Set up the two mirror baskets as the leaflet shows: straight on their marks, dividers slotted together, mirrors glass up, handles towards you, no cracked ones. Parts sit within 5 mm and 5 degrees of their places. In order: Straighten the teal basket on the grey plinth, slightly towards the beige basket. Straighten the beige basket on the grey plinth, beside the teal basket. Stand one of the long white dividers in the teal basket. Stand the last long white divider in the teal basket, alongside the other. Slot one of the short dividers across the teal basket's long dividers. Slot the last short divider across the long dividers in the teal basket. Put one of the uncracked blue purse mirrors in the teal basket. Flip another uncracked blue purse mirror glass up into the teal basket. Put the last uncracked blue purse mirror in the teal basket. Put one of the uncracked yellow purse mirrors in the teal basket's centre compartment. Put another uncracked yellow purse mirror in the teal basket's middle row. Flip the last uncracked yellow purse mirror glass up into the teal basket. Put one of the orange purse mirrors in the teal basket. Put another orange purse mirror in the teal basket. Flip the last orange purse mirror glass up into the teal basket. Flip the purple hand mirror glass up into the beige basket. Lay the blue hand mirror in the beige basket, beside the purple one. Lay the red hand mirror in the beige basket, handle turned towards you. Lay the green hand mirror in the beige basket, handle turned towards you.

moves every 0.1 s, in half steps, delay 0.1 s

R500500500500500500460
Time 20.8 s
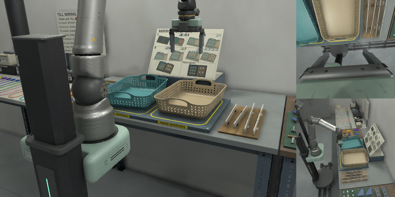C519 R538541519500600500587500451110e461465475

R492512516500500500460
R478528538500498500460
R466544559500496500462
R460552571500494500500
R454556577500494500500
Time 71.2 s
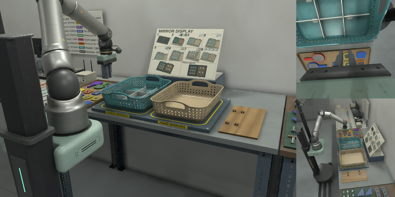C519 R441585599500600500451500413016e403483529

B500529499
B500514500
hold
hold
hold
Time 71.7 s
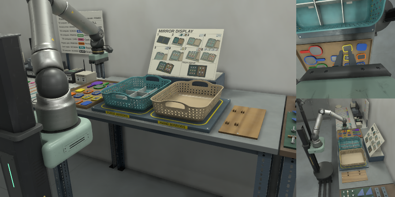C519 R432585604500600500451500413016e391483536

hold
hold
R500468500
R496444505500500500540
R485478528500500500540
R474532556500500500540
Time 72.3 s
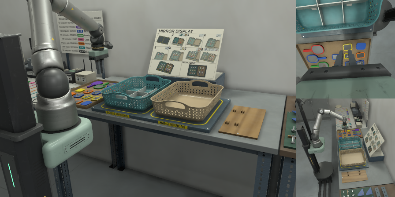C519 R432579604500600500451500413024e391481533

R467564568500502500517
R468570565
R468574565
R468576565500502500500
R467576563
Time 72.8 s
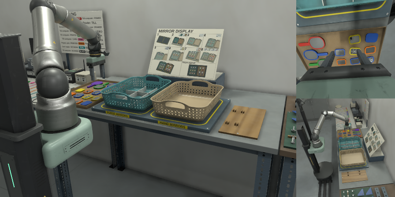C519 R423596623500600500450500413072e387499552

R470574561
R479568542
R490556520
R497532507503502500500
hold
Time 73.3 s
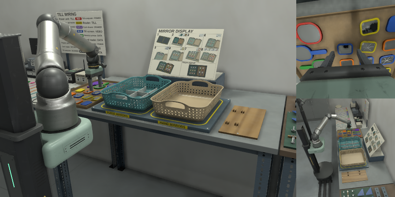C519 R417613634500600499449500414072e387511560

R500500500500500500500
hold
R500500500
hold
R500502500
R500512500500504500500e492510503
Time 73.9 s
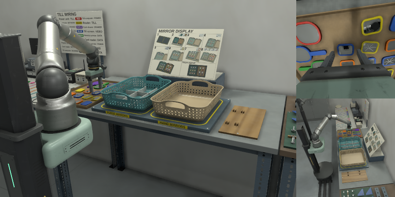C519 R417614634500600500449500414072e387512561

R502522499500506500500
R502524499500504500500
R503516500
R500508500
hold
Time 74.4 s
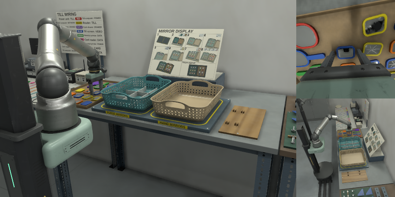C519 R418618634500600500446500416072e386515562

hold
R500500500500502500483
hold
R500502500500500500500
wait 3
R504468499
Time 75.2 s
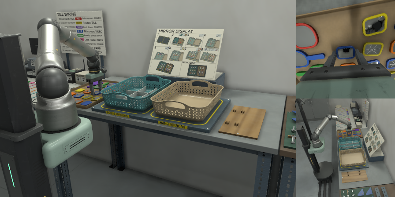C519 R417619634500600500446500416059e386515562

R515436497
R545430487500498500500
R577444477
R592450473500498500500
R592448473500498500500
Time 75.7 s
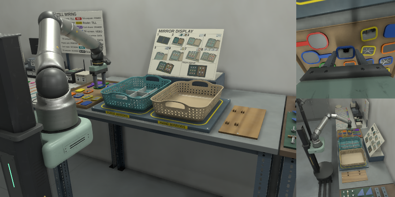C519 R427605631500600500446500416059e391507559

R592450473e541478492
R596454473500498500500
R596464473500496500500
R601476472
R602492471499498498500
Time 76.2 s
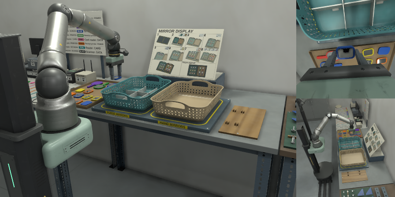C519 R454592624500600501449500414059e404500556

R602506471499498498500
R603518472500498500500
R601524472500498500500
R598530471500498500500e558528512
R590536475502498499500
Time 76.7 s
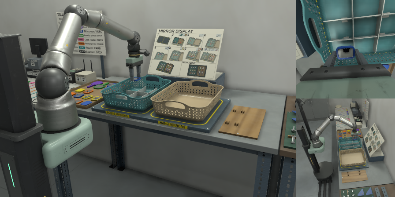C519 R482594616500600500450500413059e421503558

R558548485
R523552494
R502534499
hold
hold
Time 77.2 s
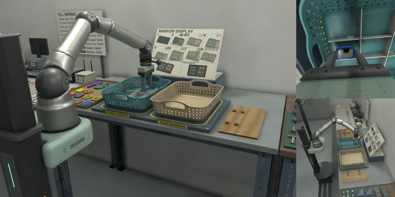C519 R495606612500600500451500413059e430510561

R500500500
hold
R500500500
R500512500
R500534500
R500542500
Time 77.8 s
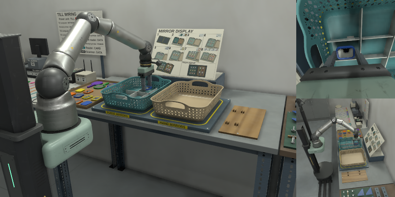C519 R495608612500600500451500413059e430510561

R500534500
R500520500500498500500
R500508500
R500502500500500500510
R500500500500500500506
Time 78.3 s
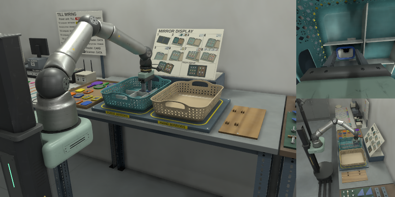C519 R495614612500600500452500412068e432514563

hold
hold
hold
hold
R498468501
R493436500499502498507
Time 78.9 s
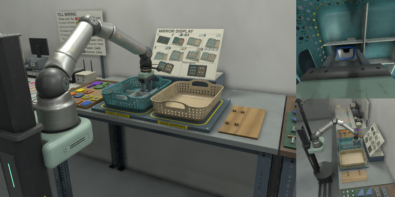C519 R495612612500600500452500412065e431512562

R464432491495502494500
R433446482492502489500
R412456477491502484500e397454480
R407464473490502483500e393462478
R405468475490502483500e397468473
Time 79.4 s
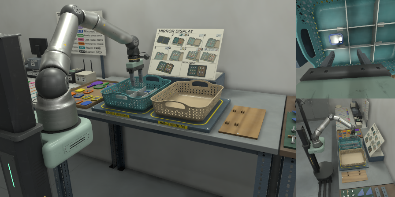C519 R480598608510599495450500413072e415502558

R405468475488504484500e401476468
R404472473488504484500e402484467
R404480473488502484500
R402496474487502482500
R402514474487504482500
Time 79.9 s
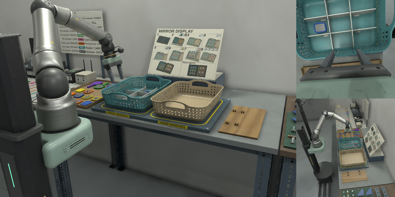C519 R450591600527595484448500415072e383496547

R405528475488504484500
R408536475488502484500
R409540477488502484500
R409542477491502484500
R411542475489502485500
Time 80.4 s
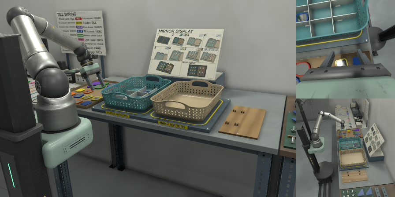C519 R427599594540588474446500416072e364502542

R414542476489504485500
R439546484493502490500
R469546491496500495500
R489530498
hold
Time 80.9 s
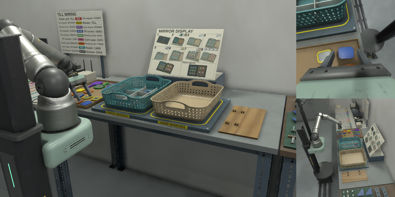C519 R411611589548582468444500417072e349514539

R500500500
hold
hold
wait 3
R502502499492502489500
R502504499484502477500
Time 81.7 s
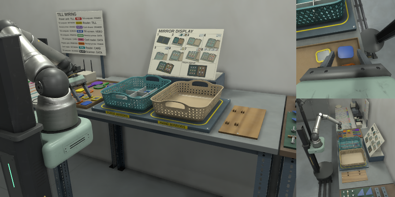C519 R411612589548581467444500417072e349515539

R501510502482500471500
R504512499483500473500
R502520499488500484500
R500524500
R500516500499500498500
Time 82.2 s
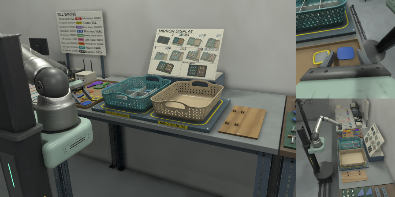C519 R411616589563564457444500417072e344530543

hold
hold
hold
R500500500500500500485
hold
hold
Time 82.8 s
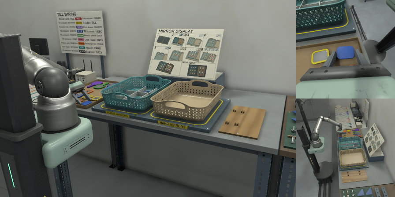C519 R411617589563564457444500417060e344532543

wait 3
R504468502502500503500
R511436505505500506500e508452487
R529438513513500518500
R545458524519498530500
R554470527524498537500
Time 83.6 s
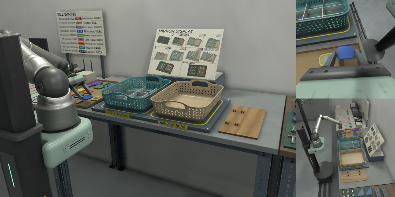C519 R414607591559571460444500417060e346523542

R553476529524498537500
R553478529524498537500
R553478529524498537500
R550476528525498538500
R550474528525498538500
